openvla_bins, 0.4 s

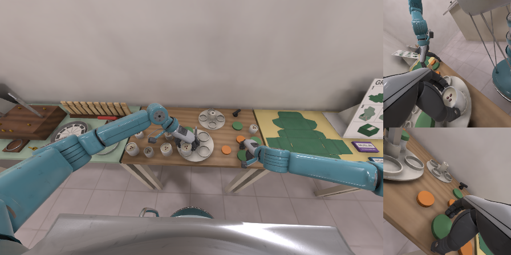R 253 133 620, 0 60 80, 4 -80 60, 70, tips 15 4 124, 21 89 125, 4 89 126. L -24 92 598, 0 59 81, -98 -14 11, 46, tips 15 -15 124, 21 -76 125, 4 -75 125. Base. Head 2 53. Camera 1373, 0 -60 -80

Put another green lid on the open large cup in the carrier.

128 128 128 128 128 128 147 128 131 128 128 123 128 128 124 128 128 128 128 128 128 128 136 127 140 129 128 119 129 127 122 129 128 128 128 128 128
